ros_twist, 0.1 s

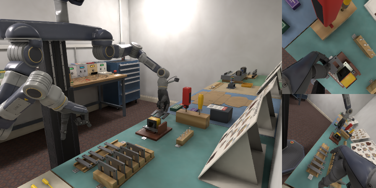R 333 -171 164, 0 4 -100, 0 100 4, 71, tips 15 -12 123, 15 105 124, 6 44 74, -10 40 66, -21 39 59. L 379 365 97, 6 -83 -56, -19 -56 81, 0, tips 20 -62 114, 21 -76 127, 3 -72 125, -9 -33 67, -20 -34 62. Base. Camera 934 -541 479, -59 77 -25, 79 61 -2

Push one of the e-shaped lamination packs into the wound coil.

right_twist: {linear: {x: 0.000, y: 0.000, z: 0.000}, angular: {x: 0.00, y: 0.00, z: 0.00}}
right_gripper: {position: 0.071}
right_thumb: {thumb_x: 0.000, thumb_y: 0.000, thumb_z: 0.000}
right_index: {index_x: 0.000, index_y: 0.000, index_z: 0.000}
right_middle: {middle_x: 0.000, middle_y: 0.000, middle_z: 0.000}
right_ring: {ring_x: 0.000, ring_y: 0.000, ring_z: 0.000}
right_little: {little_x: 0.000, little_y: 0.000, little_z: 0.000}
left_twist: {linear: {x: 0.002, y: -0.018, z: -0.069}, angular: {x: 0.00, y: 0.00, z: 0.00}}
left_gripper: {position: 0.000}
left_thumb: {thumb_x: 0.000, thumb_y: 0.000, thumb_z: 0.000}
left_index: {index_x: 0.000, index_y: 0.000, index_z: 0.000}
left_middle: {middle_x: 0.000, middle_y: 0.000, middle_z: 0.000}
left_ring: {ring_x: 0.000, ring_y: 0.000, ring_z: 0.000}
left_little: {little_x: 0.000, little_y: 0.000, little_z: 0.000}
cmd_vel: {linear: {x: 0.000, y: 0.000}, angular: {z: 0.00}}
